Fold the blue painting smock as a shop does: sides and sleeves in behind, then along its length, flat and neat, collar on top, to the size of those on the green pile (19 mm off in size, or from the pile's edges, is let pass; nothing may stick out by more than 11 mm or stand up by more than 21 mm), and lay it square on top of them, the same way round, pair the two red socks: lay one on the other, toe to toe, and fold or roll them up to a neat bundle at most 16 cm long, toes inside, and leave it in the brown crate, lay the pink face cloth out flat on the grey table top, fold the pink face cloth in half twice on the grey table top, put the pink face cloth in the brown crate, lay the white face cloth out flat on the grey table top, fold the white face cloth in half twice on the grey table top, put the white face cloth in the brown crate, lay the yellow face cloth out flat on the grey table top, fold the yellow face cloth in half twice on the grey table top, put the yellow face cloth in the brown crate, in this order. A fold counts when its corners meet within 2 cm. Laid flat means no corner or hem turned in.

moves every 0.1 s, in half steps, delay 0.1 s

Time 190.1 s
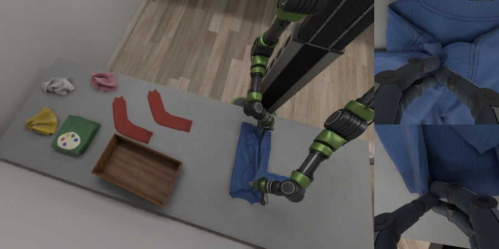C570 R620756333533594490416534543000t500494644i512502646m488500645e604689428 L591750249500600500404500528000t500507645i512495647m488495647e659665308

hold
hold
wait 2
R502500500
hold
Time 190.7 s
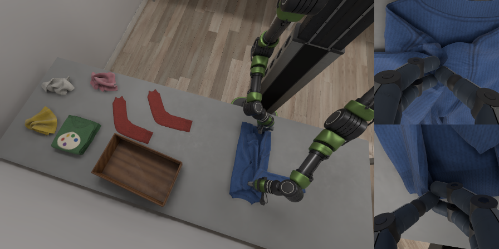C570 R620757333533594490416534543000t500494644i512502646m488500645e604689428 L591750250500600500404500528000t500507645i512495647m488495647e659665308

hold
Rt500519489i500484491m500488493 L502500502t500477486i500519489m500518490
R500498502t500506496i500497496m500500498 L499500504t500491494i500506495m500506496
R498498502t500491501i500512500m500514501 L497498504t500508499i500491498m500491499
R497498504t500485502i500514500m500515501 L495498503t500514500i500486499m500486500
R497498504t500483503i500518501m500518503 Lt500516501i500484500m500484500
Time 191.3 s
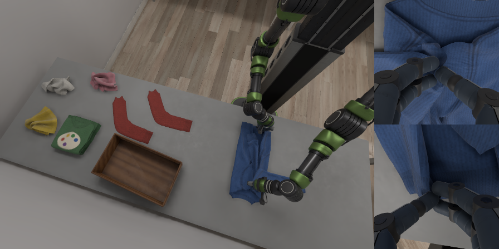C570 R620757333533594490416534543000t500493643i512505645m488503644e604689428 L591750250500600500404500528000t500507644i512493646m488493646e659665308

Rt500489502i500512501m500511502 L497500504t500511501i500489501m500490501
R498498502t500497501i500506501m500506501 L497498504t500504501i500496501
Ri500501500 L497498504m500500501
R498498502t500501500 L498498502t500499500
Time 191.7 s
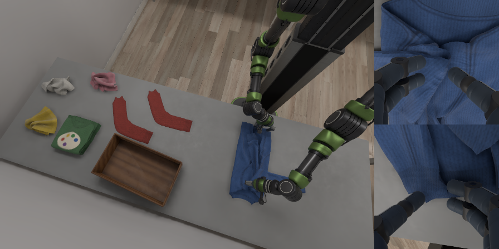C570 R619756333533594490416534543025t500478646i512521646m488519647e605689428 L590750250500600500404500528026t500522645i512479646m488479646e658664308

L498498502m500501500
R498498502 L495498503
hold
R500498502
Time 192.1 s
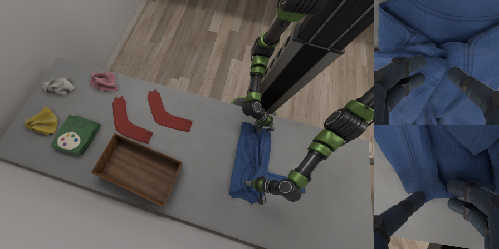C570 R619756333533594490416534543024t500479646i512520646m488520647e605689428 L589750250500600500404500528024t500521645i512480647m488480647e657664307

hold
hold
R499488504499500504500 L502486500i500501500
R497474504501500506500 L502472500t500497499i500503499m500503499
R495466503503500509500 L500462500t500498500i500502500m500502500
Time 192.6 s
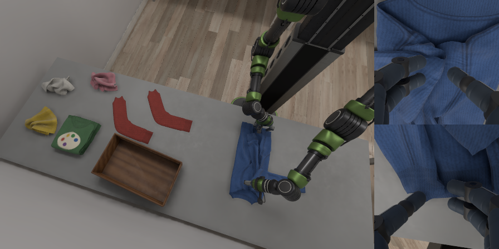C570 R618755334532594490416533543024t500479646i512520646m488520647e605689429 L589749250500600500404500528024t500521645i512480647m488480647e658664308

R495464503503500509500 L500460500t500496499i500503499m500503499
R495464503503500509500 L500462502t500493498i500506498m500506498
R490464500503500509500 L506462501t500500501i500500501m500500501
R465464492502504511500 L529470499498500502500t500502501i500499501m500499501
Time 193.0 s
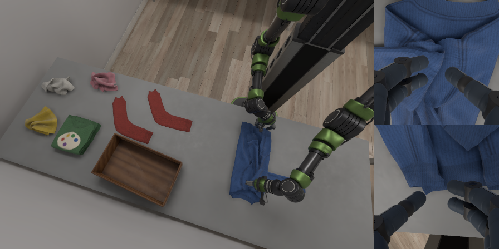C570 R617750334527596492414528543024t500479646i512520646m488520647e605688430 L588743250500600500404500528017t500517644i512483646m488483646e659666310

R436466483502508513500 L555478497496498501500i500497501m500497501
R417466477502510514500 L575486499496498501500
R409466474502510514500 L580486498496498501500
R407466474502510514500 L582488498
